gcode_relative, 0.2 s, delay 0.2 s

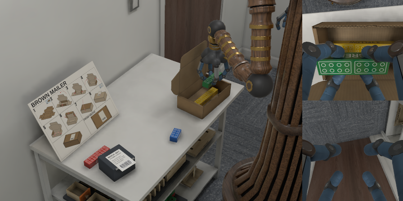R 632 -249 164, 21 27 -94, 18 93 31, 66, tips 0 -43 179, 43 0 179, 0 43 179, -42 0 179. L 297 315 132, 0 0 -100, -99 13 0, 52, tips 0 37 177, 35 1 178, -1 -35 178, -34 0 178. Base. Camera -1512 1039 1445, 78 -17 -60, -22 -97 -1

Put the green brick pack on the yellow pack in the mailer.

T1 G91 G1 X0.0 Y0.0 Z0.0 A0.0 B0.0 C0.0 S66.5
T2 G91 G1 X7.1 Y5.7 Z-30.5 A0.0 B0.0 C0.0 S36.4
